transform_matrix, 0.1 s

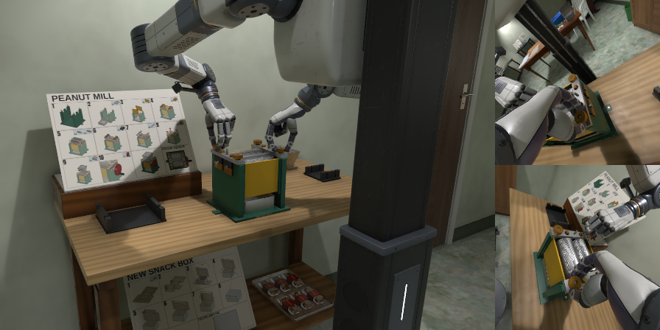R 352 -82 977, 0 1 -100, 70 71 0, 20, tips 14 30 124, 25 64 125, 6 64 126, -10 42 56, -22 42 51. L 485 66 978, 1 0 -100, 99 12 0, 19, tips 15 -31 124, 23 -66 125, 5 -63 125, -10 -42 56, -22 -42 51. Base. Camera -586 644 1261, 81 -52 -28, -54 -84 1
right matrix: -0.713 0.701 -0.005 0.352 0.701 0.713 0.009 -0.082 0.010 0.003 -1.000 0.977; gripper: 0.020; thumb: 0.014 0.030 0.124; index: 0.025 0.064 0.125; middle: 0.006 0.064 0.126; ring: -0.010 0.042 0.056; little: -0.022 0.042 0.051
left matrix: -0.120 0.993 0.005 0.485 0.993 0.120 -0.003 0.066 -0.004 0.005 -1.000 0.978; gripper: 0.019; thumb: 0.015 -0.031 0.124; index: 0.023 -0.066 0.125; middle: 0.005 -0.063 0.125; ring: -0.010 -0.042 0.056; little: -0.022 -0.042 0.051
base: 0.000 0.000 0.000

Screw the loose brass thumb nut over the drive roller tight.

right matrix: -0.250 0.968 0.003 0.352 0.968 0.250 0.002 -0.080 0.002 0.004 -1.000 0.978; gripper: 0.005; thumb: 0.019 0.047 0.118; index: 0.023 0.055 0.123; middle: 0.006 0.055 0.122; ring: -0.011 0.043 0.056
left matrix: 0.385 0.923 0.003 0.485 0.923 -0.385 -0.005 0.068 -0.004 0.005 -1.000 0.978; gripper: 0.004; thumb: 0.016 -0.048 0.118; index: 0.022 -0.057 0.123; middle: 0.006 -0.056 0.122
